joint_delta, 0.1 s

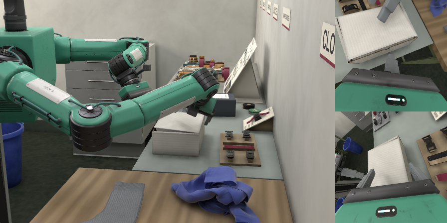R joints 71 42 -64 84 -64 77 -33, 653 -152 110, -9 73 -67, 91 -21 -35, 100. L joints 87 17 -91 118 -126 71 64, 507 -103 94, 45 -41 -79, -67 -74 0, 0. Torso joints 520. Base. Camera 512 -1534 513, 4 96 -27, 100 -4 0

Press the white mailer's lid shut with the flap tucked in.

R489496499506499489497500 L491491494475490491494501 B500500500
